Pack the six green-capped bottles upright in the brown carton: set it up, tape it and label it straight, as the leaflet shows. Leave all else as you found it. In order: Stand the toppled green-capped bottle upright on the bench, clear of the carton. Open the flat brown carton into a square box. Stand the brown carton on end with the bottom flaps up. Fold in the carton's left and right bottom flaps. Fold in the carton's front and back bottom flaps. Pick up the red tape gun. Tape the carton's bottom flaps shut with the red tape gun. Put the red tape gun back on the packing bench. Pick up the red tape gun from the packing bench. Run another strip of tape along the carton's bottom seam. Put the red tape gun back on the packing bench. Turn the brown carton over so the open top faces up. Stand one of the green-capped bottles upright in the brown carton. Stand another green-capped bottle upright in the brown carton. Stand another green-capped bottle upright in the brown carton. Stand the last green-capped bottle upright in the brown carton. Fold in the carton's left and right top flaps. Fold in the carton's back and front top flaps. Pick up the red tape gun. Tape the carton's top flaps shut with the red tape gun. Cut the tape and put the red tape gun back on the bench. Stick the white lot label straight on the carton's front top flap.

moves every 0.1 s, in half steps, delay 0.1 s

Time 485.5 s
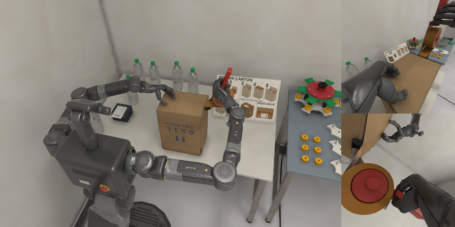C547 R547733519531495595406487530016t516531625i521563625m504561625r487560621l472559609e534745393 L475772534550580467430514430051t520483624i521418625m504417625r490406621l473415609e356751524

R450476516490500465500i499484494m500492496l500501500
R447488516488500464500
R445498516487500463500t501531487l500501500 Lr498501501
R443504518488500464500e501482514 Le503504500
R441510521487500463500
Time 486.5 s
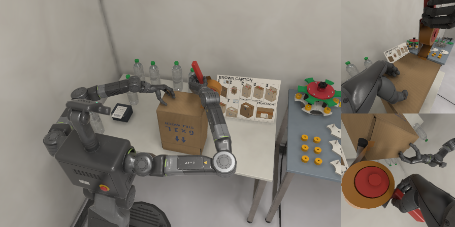C547 R520730527527495596420554526016t518532624i521564626m504562625r487559620l472559609e535736403 L475772534549580467430514430052t520484624i521418625m504417625r490405621l473415609e356751524

R458500512496500492500 Le500498500
R469502508504500514500t500530487i499482494m501491497r500497499 Lr498501501
R476506506510500529500
R479508506510500535500
R471504507508500528500t504533486i500487495l502498499
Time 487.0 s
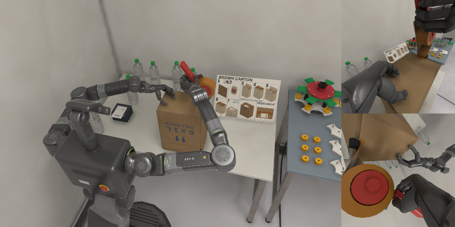C547 R511731530527494596420555526016t514530625i521562625m504562625r488561621l472560610e535733406 L475772534549580467430514430052t520484624i521418625m504417625r490405621l473414609e356750524

R457502511i500490496m500493497l502496499
R447502516500498506500
R445502519t508535486i499492497l501495499 Lr497500500
R445502519
R446502517
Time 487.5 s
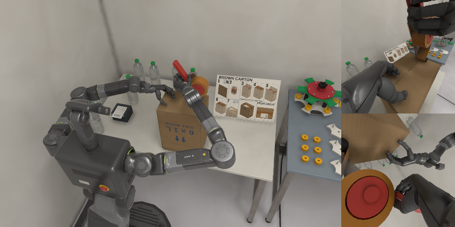C547 R500731533527494596414544527016t511529625i521559624m504561625r487562622l472563610e535730410 L475772534550580467430514430052t519485625i521418625m504417625r490405621l473414609e356750524

R456502512t509535485e495482525 Lr497501501
R475500508e497490513
Re500502503
R500502500t510535485
Lr497500500
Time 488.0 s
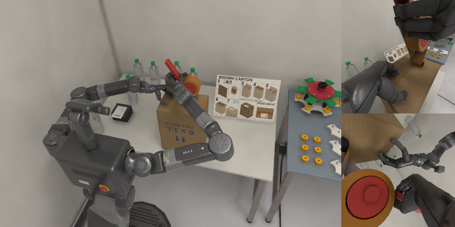C547 R491731536527494596414544527017t512529625i520559624m504561625r487562622l472563610e534727416 L475772534550580467430514430052t519485624i521418625m504417625r490405621l473414609e356750524

R499502502 L485504503496494502500
R496502502t511535485 L459484505493480496500
R490502502 L438464505491468492500
R484502500500498503500 L429446503491464489500i500499500r500512500
R483500499 L431442502491466489500
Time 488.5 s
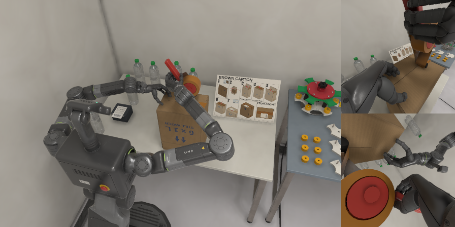C547 R491731536527494596414544527017t512528625i520559624m504561625r487562622l472563610e534727416 L469769535556578471440513421056t516489625i521418625m504417625r487405621l473414609e349749525

R480500499t512536485i500493497m500494498r500495498 L436442501492468491500
R471500504500500503500 L439438504494472495500e454466495
R460502511 L444430510500478500500
R449500514 L446418517506486502500
R446504515t513536484r501496499l501495499e489490541 L449414520509492508500
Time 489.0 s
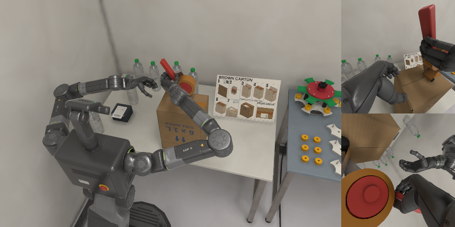C547 R484731537526494596414544526017t513529625i521560624m504561625r487562621l472562610e533726421 L453752537567573485465513407057t515489625i521417625m504417625r488416621l473414609e335742524

R446502515e487490544 L449404523512496510500
R446500515500500503500 L452404523514496512500
R446500515 L452402523515496510500
R447502513 L455406522515498510500e487444484
R447502513 L454404524515498510500e487444481
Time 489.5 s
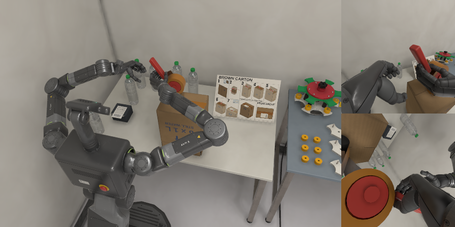C547 R470731541526494596414544526017t513529625i521560624m504561625r488563621l472562610e530723433 L440729543561579497469520407057t515489625i521417625m504417625r488416621l473414609e330728521

R446502515 L452404523515496510500e493446481
R446502515 L452406523515496510500e497452482
R446502515 L454402521515496510500e500452482
R453502513500500500500t514536484i499493498r500496499l501494498 L463422516511496509500e503460484
R463502510498500493500 L481460507
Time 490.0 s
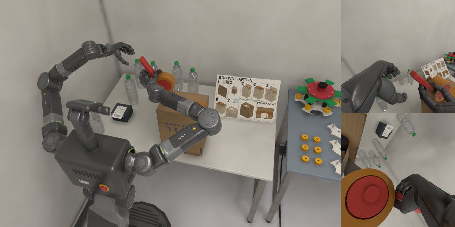C547 R455731545526494596414544526017t513529625i521560624m504561625r488563621l472562610e524721445 L427704550553584509469529409057t515489625i521417625m504417625r488416621l473414609e328714516

R474500507494500485500
R485500503492502475500e471456512
R490500502490500468500
R487504502490500465500i500490497m500493498l501497499
R479510503490500465500i500488496m500492497r500497499
